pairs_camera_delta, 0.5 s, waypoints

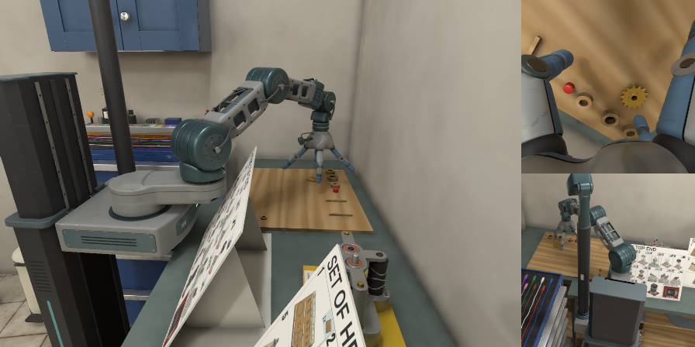R 215 -9 1186, 0 93 36, 12 -36 93, 132, tips 0 -74 158, 124 0 138, 0 76 158, -124 0 138. Base. Camera 1292, 0 -93 -36

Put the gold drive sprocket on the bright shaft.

position x=-1 y=+2 z=+18 rotation rx=-0.1 ry=+4.5 rz=+1.5 grip=-40 thumb thumb_x=+0 thumb_y=+23 thumb_z=+0 index index_x=+0 index_y=+0 index_z=+0 middle middle_x=+0 middle_y=-20 middle_z=+0 ring ring_x=-1 ring_y=+0 ring_z=+0
